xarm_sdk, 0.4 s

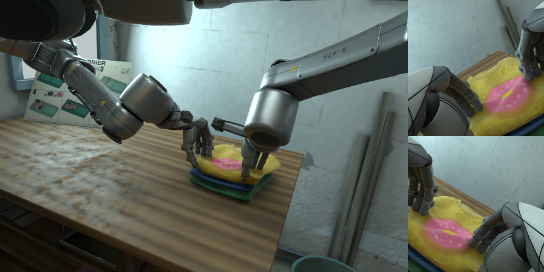R 562 -297 80, 25 19 -95, 96 6 27, 36, tips 14 25 134, 25 77 135, 6 77 135, -11 78 132. L 565 -173 81, 24 -20 -95, -96 9 -26, 38, tips 14 -24 134, 25 -78 135, 6 -78 135, -11 -78 131. Camera -35 -429 344, 88 37 -30, 41 -91 8
right.set_servo_cartesian([561.9, -296.7, 80.3, 164.4, -9.4, 96.4])
right.set_gripper_position(298)
right.move_thumb(14.3, 24.6, 133.8)
right.move_index(24.7, 77.3, 135.4)
right.move_middle(6.4, 77.0, 135.0)
right.move_ring(-11.4, 77.5, 131.5)
left.set_servo_cartesian([565.2, -172.8, 80.9, -164.7, -9.6, -97.9])
left.set_gripper_position(310)
left.move_thumb(14.2, -23.7, 134.0)
left.move_index(24.7, -77.7, 135.4)
left.move_middle(6.4, -77.7, 135.4)
left.move_ring(-11.3, -78.3, 131.3)

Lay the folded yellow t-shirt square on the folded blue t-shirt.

right.set_servo_cartesian([554.7, -297.8, 113.7, 168.1, -9.9, 95.7])
right.set_gripper_position(487)
right.move_thumb(12.9, 13.1, 133.9)
right.move_index(24.7, 89.0, 135.3)
right.move_middle(6.5, 88.8, 135.0)
right.move_ring(-11.4, 89.3, 131.4)
left.set_servo_cartesian([559.2, -171.8, 114.1, -167.9, -10.2, -97.3])
left.set_gripper_position(488)
left.move_thumb(12.2, -13.7, 134.0)
left.move_index(24.7, -88.7, 135.4)
left.move_middle(6.4, -88.7, 135.4)
left.move_ring(-11.3, -89.2, 131.3)
